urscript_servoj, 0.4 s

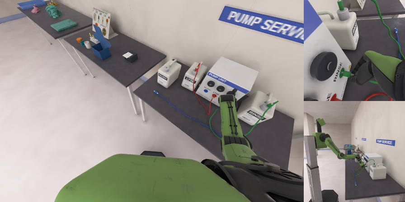R joints 21 30 63 -68 139, 556 -514 92, 68 -7 -73, -54 -72 -43, 1, tips 15 35 124, 16 58 126, 6 44 74, -10 40 66. Torso joints 837. Base. Head 4 58. Camera 119 5 777, 53 4 -85, 7 -100 0
servoj([0.3587, 0.5166, 1.1021, -1.1948, 2.4326])
rq_move(253)
set_thumb([0.015, 0.035, 0.124])
set_index([0.016, 0.058, 0.126])
set_middle([0.006, 0.044, 0.074])
set_ring([-0.010, 0.040, 0.066])
set_torso([0.837])
set_base([0.000, 0.000, 0.0000])
set_head([0.0705, 1.0105])

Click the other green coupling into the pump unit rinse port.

servoj([0.3782, 0.5163, 1.0754, -1.1855, 2.4228])
rq_move(255)
set_thumb([0.015, 0.036, 0.124])
set_index([0.015, 0.058, 0.126])
set_base([0.000, 0.000, -0.0002])
